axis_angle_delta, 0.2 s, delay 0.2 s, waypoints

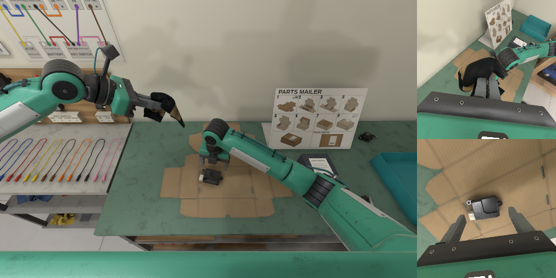R 525 -23 95, 1 0 -100, -25 -97 0, 88. L 535 149 409, 37 -72 -59, -88 -47 1, 3. Base. Head 0 50. Camera 132 2 738, 64 0 -77, 0 -100 0

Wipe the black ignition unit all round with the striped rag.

right position: -0.1 0.6 -3.7
left position: 0.0 0.0 0.0; rotation: 0.70 -0.12 -0.71 0.8; gripper: 0.3
base: 0.0 0.0 0.0
